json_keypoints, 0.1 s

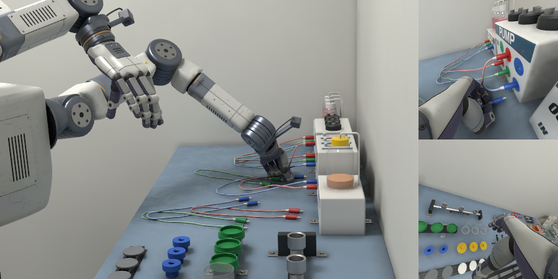R 444 76 345, 0 0 -100, 100 0 0, 96, tips 15 -12 123, 21 106 124, 4 106 125, -13 107 122, -28 104 102. L 312 803 -3, 33 27 -91, 63 -78 0, 0, tips 17 -37 106, 19 -52 108, 7 -44 67, -10 -41 60, -21 -40 54. Base. Camera 1346 -791 614, -62 74 -25, 77 63 -5
{"right": {"points": [444.5, 76.5, 464.8, 386.5, 76.5, 344.9, 502.5, 76.5, 344.8], "thumb": [14.9, -12.0, 123.1], "index": [21.1, 105.6, 124.2], "middle": [3.9, 106.3, 125.3], "ring": [-12.5, 106.7, 121.6], "little": [-28.1, 104.4, 102.2]}, "left": {"points": [272.5, 771.1, 105.3, 318.2, 795.5, -3.4, 305.7, 811.1, -3.4], "thumb": [17.5, -36.9, 106.2], "index": [19.0, -52.5, 107.9], "middle": [6.7, -43.7, 67.3], "ring": [-9.7, -41.0, 59.6], "little": [-21.0, -40.0, 54.3]}, "base": [0.0, 0.0, 0.000]}

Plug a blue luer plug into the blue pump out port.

{"right": {"points": [444.7, 76.7, 464.8, 386.6, 76.6, 344.8, 502.6, 76.7, 344.7]}, "left": {"points": [275.5, 758.0, 119.2, 321.4, 782.4, 10.6, 308.8, 798.0, 10.6], "thumb": [17.6, -40.8, 104.6], "index": [19.1, -49.2, 106.2], "middle": [6.7, -43.6, 67.5], "ring": [-9.8, -40.7, 59.8], "little": [-20.7, -40.5, 54.3]}, "base": [0.0, 0.0, -0.001]}
